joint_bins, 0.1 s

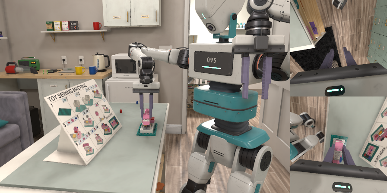R joints 109 66 -112 136 -88 82 22, 318 -249 931, 0 0 -100, 73 -69 0, 31. L joints 134 65 -97 121 -69 110 -81, 354 312 1141, 15 13 -98, -68 73 -1, 41. Torso joints 368. Base. Camera 999 647 1303, -58 -78 -24, -80 60 -2

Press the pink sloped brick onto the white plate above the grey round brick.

126 128 127 128 126 127 128 41 128 128 128 128 128 128 128 82 128 128 128 128
